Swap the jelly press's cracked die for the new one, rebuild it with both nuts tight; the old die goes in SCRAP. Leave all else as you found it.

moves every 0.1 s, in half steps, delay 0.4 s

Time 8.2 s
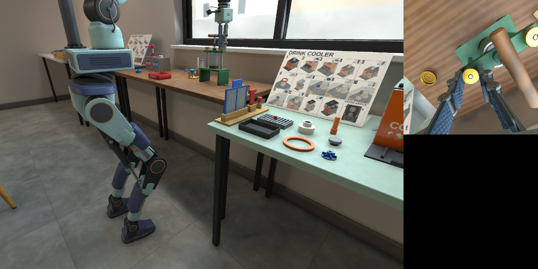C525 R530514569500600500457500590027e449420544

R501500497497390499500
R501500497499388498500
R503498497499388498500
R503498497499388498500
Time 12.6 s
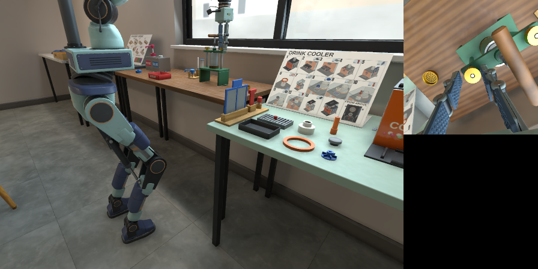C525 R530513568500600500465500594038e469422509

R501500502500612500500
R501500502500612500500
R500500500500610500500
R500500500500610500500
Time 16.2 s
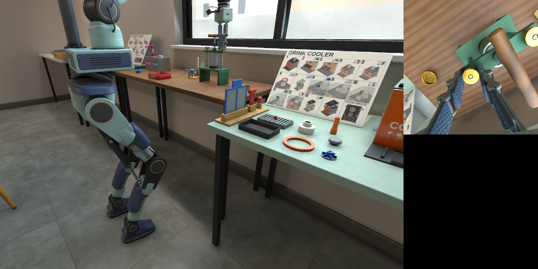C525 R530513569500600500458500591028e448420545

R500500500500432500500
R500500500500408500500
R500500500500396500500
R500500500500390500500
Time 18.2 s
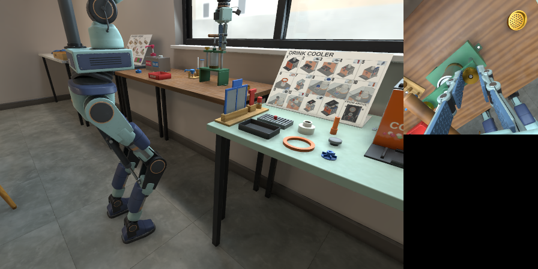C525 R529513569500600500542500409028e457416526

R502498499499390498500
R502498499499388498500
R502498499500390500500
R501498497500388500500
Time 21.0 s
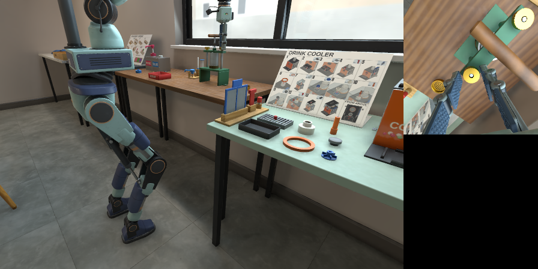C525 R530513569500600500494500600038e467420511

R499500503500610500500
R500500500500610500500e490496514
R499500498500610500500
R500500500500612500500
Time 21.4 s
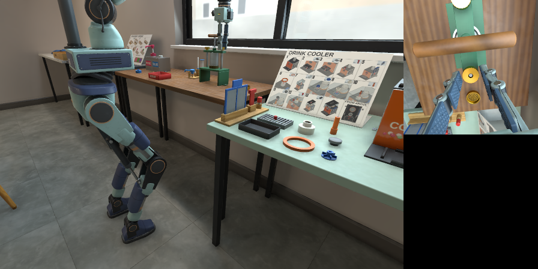C525 R530513569500600500569500572038e464418516

R501500502500612500500
R501500502501612502500
R500500500503612501500
R498500501500610500500
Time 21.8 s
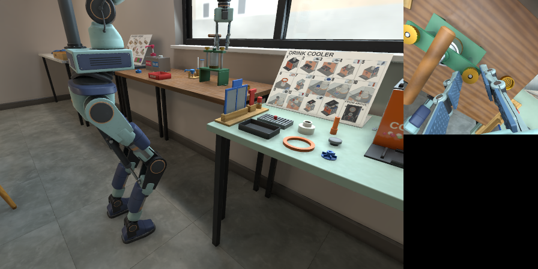C525 R530513569500600500600500497038e461417519

R498500501500610500500
R500500500500610500500
R501500497500610500500
R500500500500610500500
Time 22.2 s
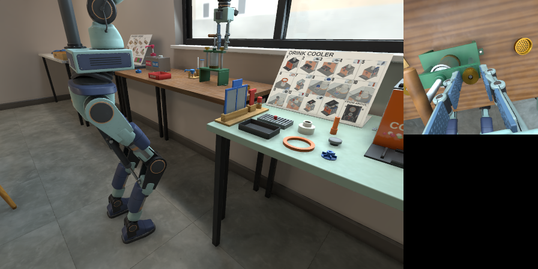C525 R530513569500600500565500424038e459417524

R499500503501610502500
R500500500501610502500
R500502500500610500500
R500502500500612500500
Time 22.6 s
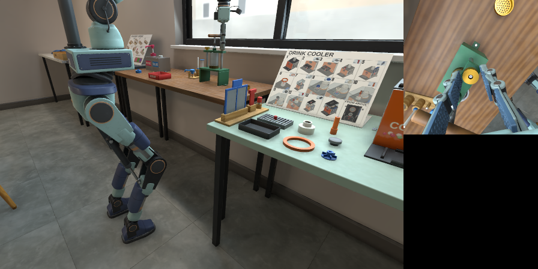C525 R530513569500600500488500401038e456416529

R500500500500610500500
R500500500500610500500
R498500501500612500500
R498500501500612500500
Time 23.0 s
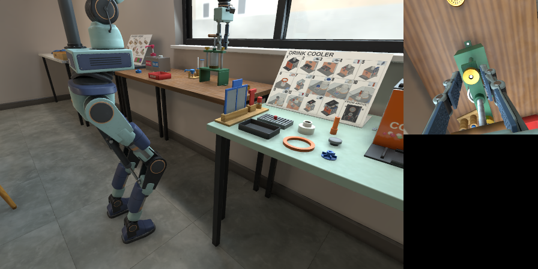C525 R530513569500600500418500443038e453417534

R500500500501610502500
R500500500501604502500
R500500500500594500500
R500500500500566500500
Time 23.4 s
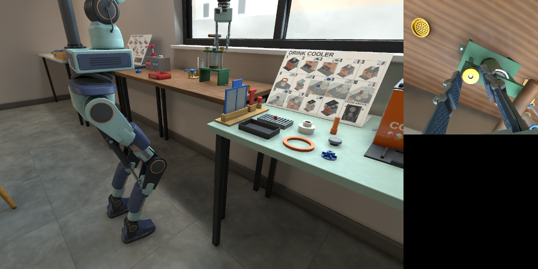C525 R530513569500600500403500522038e451418539

R500500500500530500500
hold
hold
R500500500500500500462
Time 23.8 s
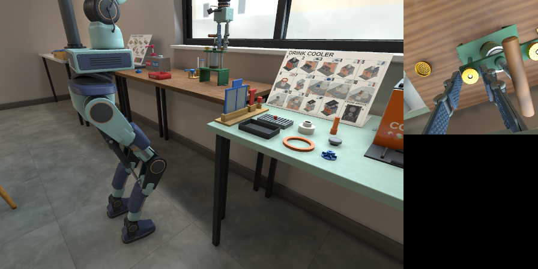C525 R530513569500600500446500584038e449420543

hold
hold
hold
hold
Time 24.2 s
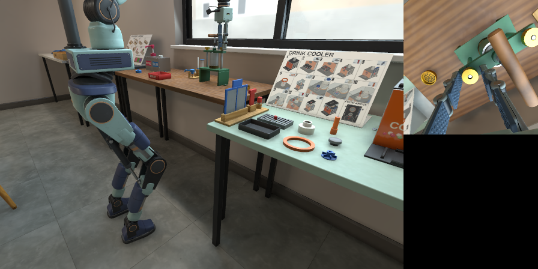C525 R529513569500600500458500591038e448420544

hold
R499500503500480500500
R499500503500448500500
R501500502500418500500
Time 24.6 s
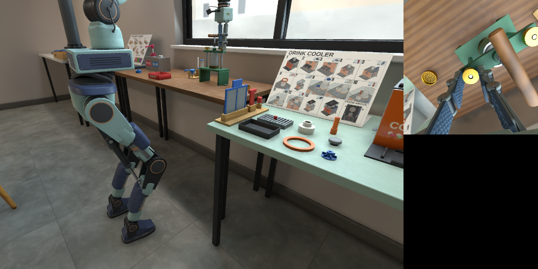C525 R530513569500600500458500591028e448420544

R500500500500400500500
R500500500500392500500
R500500500500392500500
R500500500500388500500
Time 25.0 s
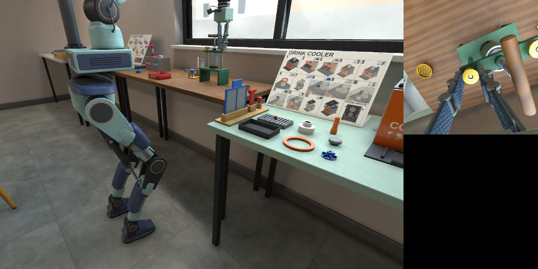C525 R530513569500600500436500577027e449420543

R500500500500390500500
R500498500500388500500
R500498500502390499500
R500498500502388499500
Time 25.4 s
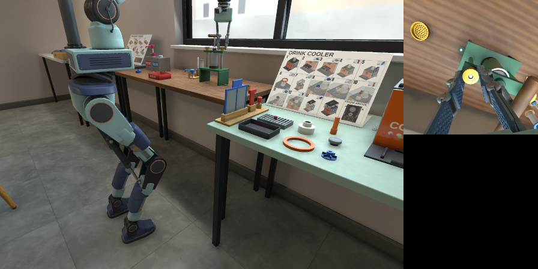C525 R530513569500600500400500508027e451418538

R500498500499390498500
R500498500499388498500
R500498500500388500500
R500498500500390500500
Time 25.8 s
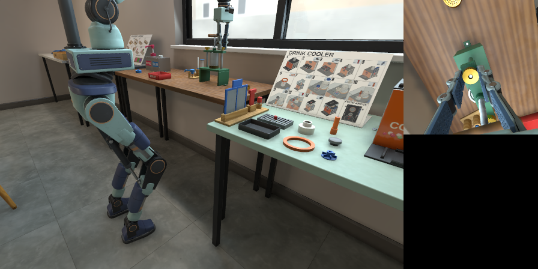C525 R529513569500600500427500431027e453417534

R500498500500388500500
R500498500500388500500
R500498500500390500500
R500498500500390500500
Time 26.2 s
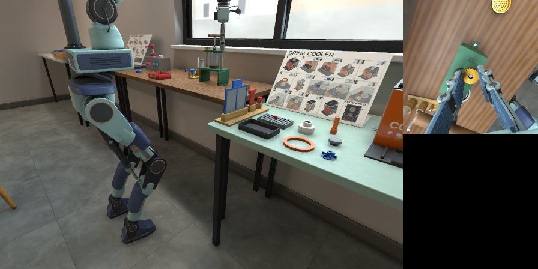C525 R529513569500600499502499400027e456416529

R500498500500388500500
R500498500500388500500
R500498500499390498500
R500498500499390498500
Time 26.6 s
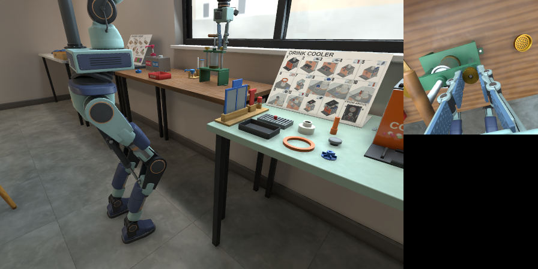C525 R529513569500600500576500434027e458416524

R500498500500390500500
R502498499500388500500
R500498500499390498500
R500498500499388498500e517508472
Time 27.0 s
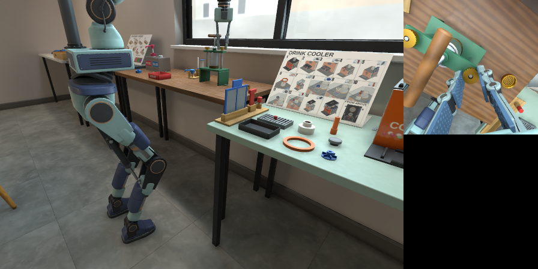C525 R529513569500600500599500512027e461417520

R502498499500388500500
R501498497500390500500
R501498497500390500500
R501498497500396500500
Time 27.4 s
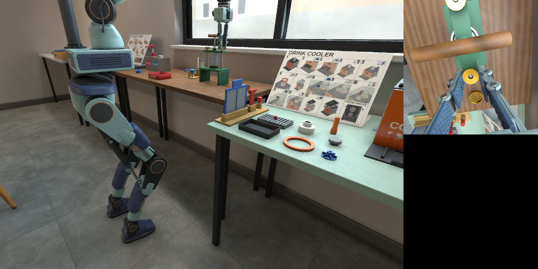C525 R529513569500600499558500582027e464418516

R501498497500408500500
R501498497500434500500
R501498497500468500500
hold
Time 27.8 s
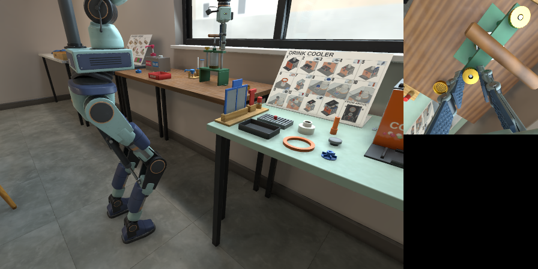C525 R529513569500600500478500598027e468421510

R501498497500500500500
hold
hold
R501498497500502500510
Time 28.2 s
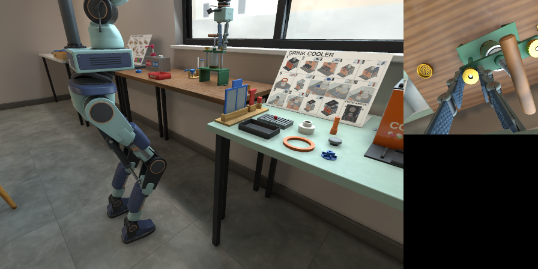C525 R529513569500600500442500582027e470423508

hold
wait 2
R498502501500518500500
R498502501500552500500
R498500501500582500500
